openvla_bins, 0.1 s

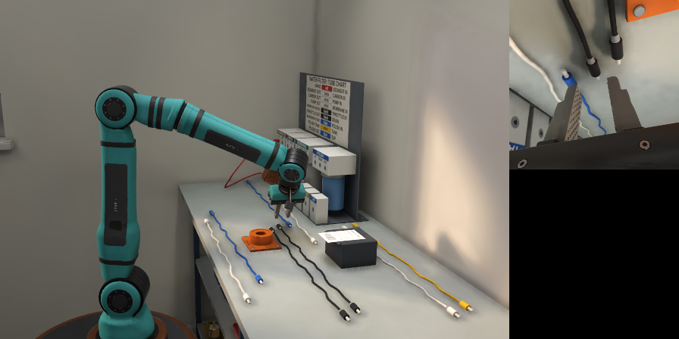R 92 147 1766, -12 72 69, -97 5 -23, 29. Camera 623, 0 -97 -24

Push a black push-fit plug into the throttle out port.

127 133 131 140 125 130 68
